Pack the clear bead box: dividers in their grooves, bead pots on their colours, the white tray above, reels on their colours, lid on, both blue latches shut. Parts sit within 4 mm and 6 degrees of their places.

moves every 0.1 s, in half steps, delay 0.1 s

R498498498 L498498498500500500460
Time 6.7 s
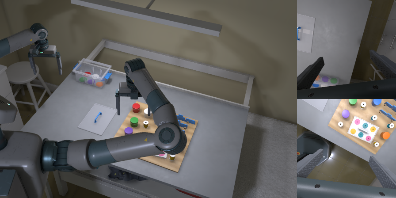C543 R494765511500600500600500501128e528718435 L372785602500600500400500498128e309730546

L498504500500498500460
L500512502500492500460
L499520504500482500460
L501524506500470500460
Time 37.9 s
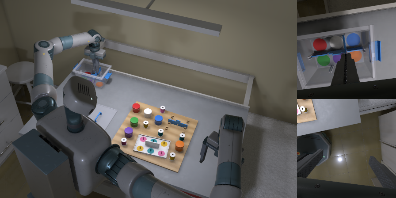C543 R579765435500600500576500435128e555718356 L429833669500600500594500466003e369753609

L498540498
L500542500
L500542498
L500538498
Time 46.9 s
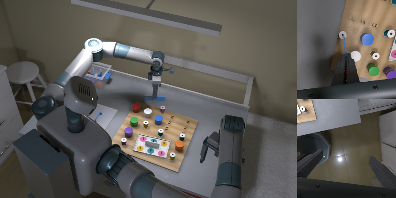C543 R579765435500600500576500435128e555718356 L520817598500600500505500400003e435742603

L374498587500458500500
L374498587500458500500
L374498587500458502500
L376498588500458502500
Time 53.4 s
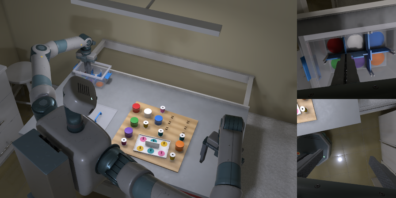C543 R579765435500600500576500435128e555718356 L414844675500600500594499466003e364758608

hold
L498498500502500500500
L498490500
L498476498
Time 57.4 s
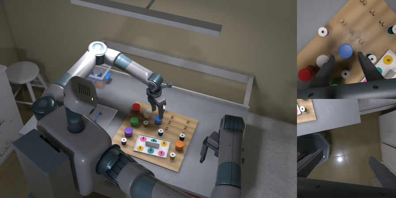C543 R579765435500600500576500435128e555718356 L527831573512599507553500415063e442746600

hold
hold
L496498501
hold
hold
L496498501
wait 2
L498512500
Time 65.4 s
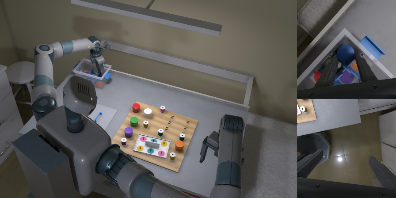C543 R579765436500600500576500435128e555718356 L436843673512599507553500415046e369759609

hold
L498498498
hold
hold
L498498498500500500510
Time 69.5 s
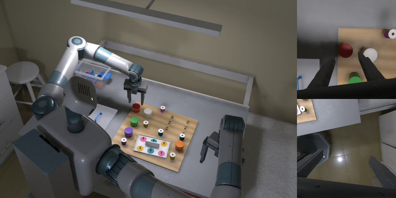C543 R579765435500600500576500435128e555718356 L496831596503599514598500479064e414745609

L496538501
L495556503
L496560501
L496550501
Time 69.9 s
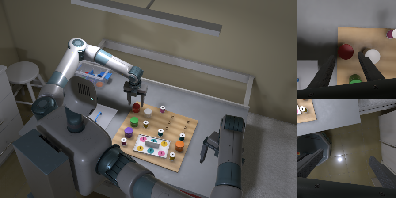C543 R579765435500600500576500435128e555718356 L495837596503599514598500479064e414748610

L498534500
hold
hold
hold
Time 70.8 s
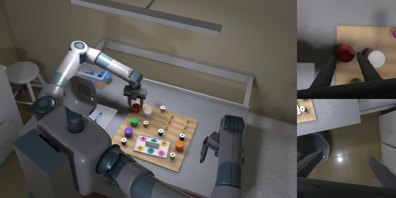C543 R579765435500600500576500435128e555718356 L495843596503599514598500479057e415752610

hold
L498498500500500500497
hold
L498490500
L498476500500500500496e498484500
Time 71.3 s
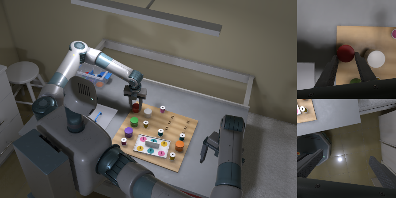C543 R579765435500600500576500435128e555718356 L495843596503599514598500479046e415752610

L493450505500498498509e490464499
L482418516e472450500
L463400533500494500500
L442398556500488500500
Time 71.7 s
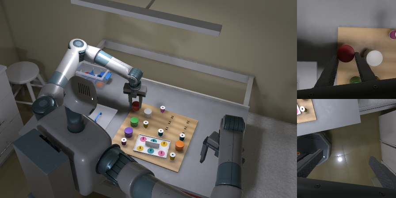C543 R579766435500600500576500435128e555718356 L495837597503599514598500479046e413748610

L423412576498484500500
L408430592498482500500
L399448601500480500500e397482500
L394462604500480502500
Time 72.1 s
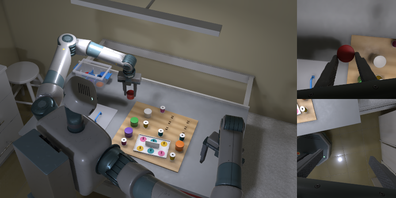C543 R579765435500600500576500435128e555718356 L485822607503599514599499486046e400742611

L392472606502480502500
L392482606500480500500
L391488610502480500500
L390492610502480500500e421514491
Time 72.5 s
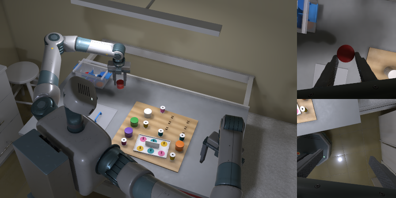C543 R579765435500600500576500435128e555718356 L468817624501599513600500497046e383741610

L390496610502480500500e425508487
L390498608502480500500
L390498608500480500500
L392498608500480500500
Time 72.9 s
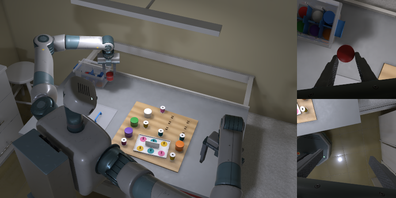C543 R579765435500600500576500435128e555718356 L451817641499599514600500508046e370743608

L392498608502480500500
L392498608502480500500
L390498608502480502500e478510495
L390498606502480502500e486504496
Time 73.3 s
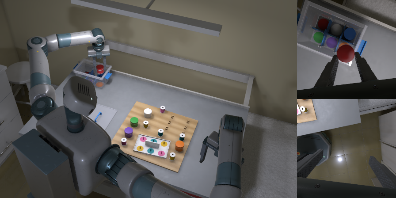C543 R579765435500600500576500435128e555718356 L434817658498599513598499519046e362746606

L395498602502482502500
L404498593502486500500
L423498576502490500500
L444496555
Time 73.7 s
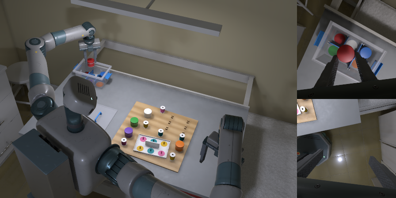C543 R579765436500600500576500435128e555718356 L418817675496599512596500529046e360747606

L465496533
L481496518
hold
hold
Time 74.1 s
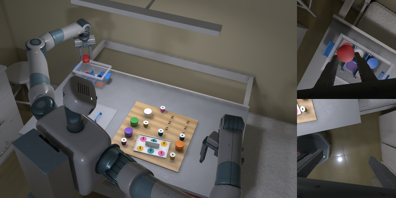C543 R579765436500600500576500435128e555718356 L410817682496599513595500531046e361747606

hold
hold
L501510496
L503526494500502500500
L503550494
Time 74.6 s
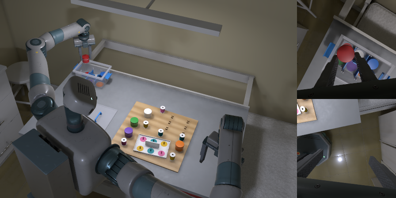C543 R579765436500600500576500435128e555718356 L410817683496599513595500531046e361747606

L501570496
L501582496
L498586498
L498578498
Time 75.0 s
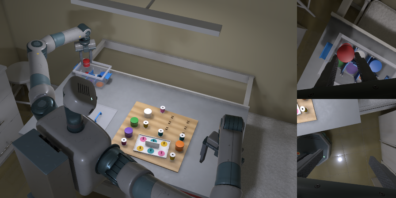C543 R579765435500600500576500435128e555718356 L411827682496599513595500530046e361751606

L498566498
L500554498e512514504
L500544498e512510504
L500534498e510512503
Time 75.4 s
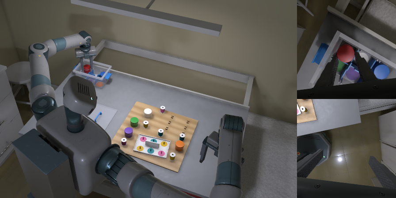C543 R579765436500600500576500435128e555718356 L411839682496599513595500530046e362756607

L498526498e506512501
L498516498
hold
hold
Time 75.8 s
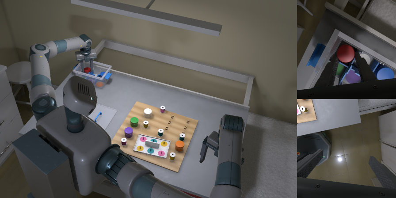C543 R579765436500600500576500435128e555718356 L411844682496599513595500530046e363757607

hold
hold
L500502498500500500510
L500502498500500500503
L498492498
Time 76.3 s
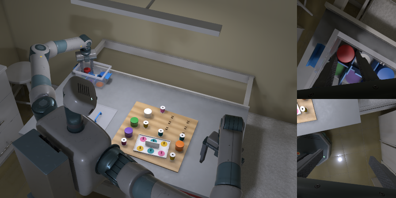C543 R579765435500600500576500435128e555718356 L411844682496599513595500530055e363757607

L498478498
L498448498
L498414498
L500392498
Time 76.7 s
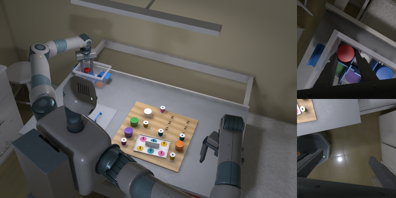C543 R579765436500600500576500435128e555718356 L411842682496599513595500530049e362756607

L500386498
L510402487500500500515
L527426467
L551450443498500500500
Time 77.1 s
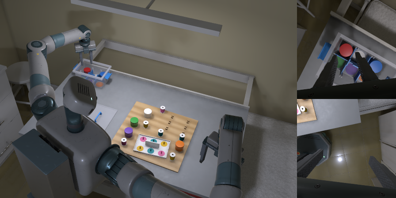C543 R579765435500600500576500435128e555718356 L411825682496599514595500530055e361751606

L574468420e504476499
L591482402496500499500
L600490393494500497500
L603498387
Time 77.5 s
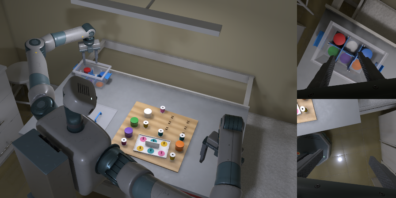C543 R579765436500600500576500435128e555718356 L421819672496599513595500530064e360747606

L603500387492500497500
L603504387e549490513
L603506387492500499500e557490514
L603508387492500497500e559486512
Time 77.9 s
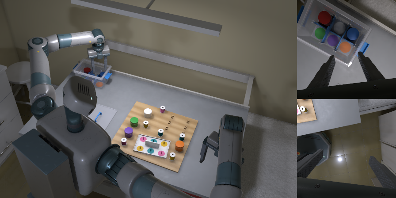C543 R579765435500600500576500435128e555718356 L438819654497599510595500530064e365746607

L605508386492500497500e567490514
L603508387492500497500
L603508387492500497500
L603510387492500497500
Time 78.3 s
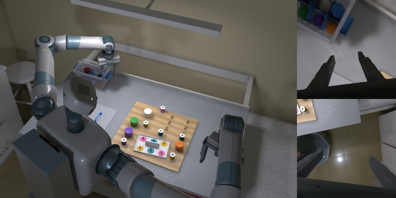C543 R579765435500600500576500435128e555718356 L454820637498600507595500530064e374744609

L603510387492500497500
L603510387492500497500e594498507
L603508387492500497500e598496504
L603510389492500497500e607494499
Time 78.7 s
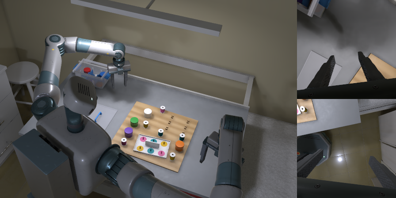C543 R579765435500600500576500435128e555718356 L471822620499600503595500530064e387743611

L603510389492500497500
L603510389492500497500
L601510389492500497500
L601508387492500497500
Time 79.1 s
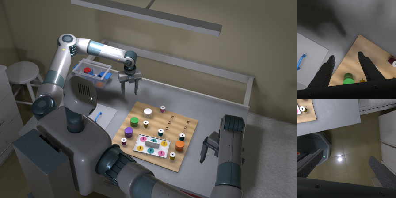C543 R579765435500600500576500435128e555718356 L488824602500600500595500531064e404743610

L603508389492500497500
L603508389e619504470
L601510389494500497500e618508466
L603508389494500497500e617508460
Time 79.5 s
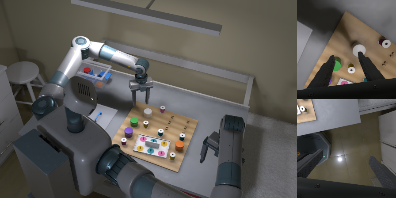C543 R579765435500600500576500435128e555718356 L504825585501600496595500531064e422744607

L601510387492500497500e618512454
L603510389492500497500
L601510389492500497500
L603508389493500495500
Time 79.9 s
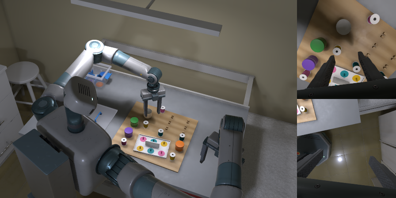C543 R579765435500600500576500435128e555718356 L521827568502600493595501531064e441745601

L603508389
L603508389495500495500
L601508389494500497500
L596508394
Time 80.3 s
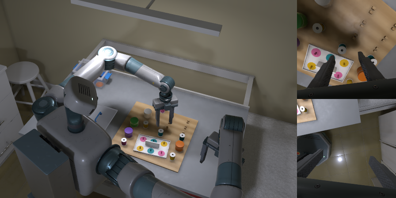C543 R579765435500600500576500435128e555718356 L538829550503599489595500531064e458748591

L586506403496500497500
L570506421
L551504443
L531502464
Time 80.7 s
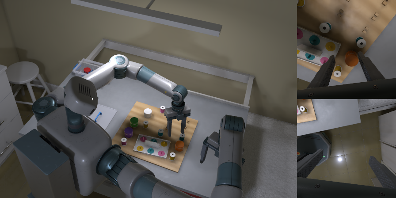C543 R579766435500600500576500435128e555718356 L553830535503599487595501531064e473751578

hold
hold
hold
hold
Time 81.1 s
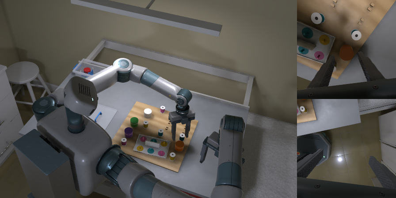C543 R579765435500600500576500435128e555718356 L557831530504599487595500531064e477752574

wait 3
L496496501
hold
hold
L496498499
hold
hold
L496512501
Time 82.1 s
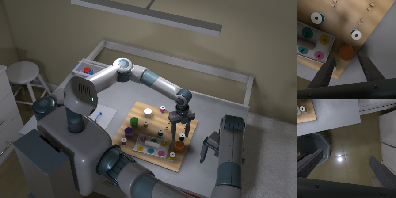C543 R579765435500600500576500435128e555718356 L557831530504599487595500531064e476752574

L496528501
L495548503
L496560501
L496556501
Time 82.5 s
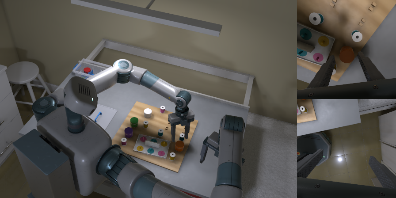C543 R579765435500600500576500435128e555718356 L557835531504599487595500531064e477754574

L496544501
L498524500
hold
hold
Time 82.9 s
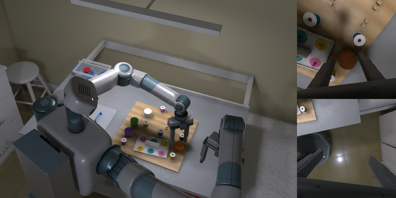C543 R579765435500600500576500435128e555718356 L556843531504599487595500531064e477758574

L498498500500500500493
hold
hold
hold
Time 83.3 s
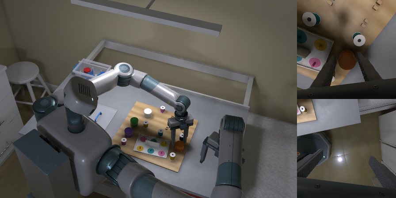C543 R579765435500600500576500435128e555718356 L557843531504599487595500531057e477759574

L496498499500500500488
hold
L496496499500500500497
L498484500
L495464503
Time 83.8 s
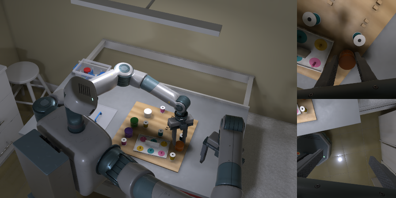C543 R579765435500600500576500435128e555718356 L556843531504599487595500531046e477759574

L488432510500500498496
L477408523500500498509
L453398544
L432404567
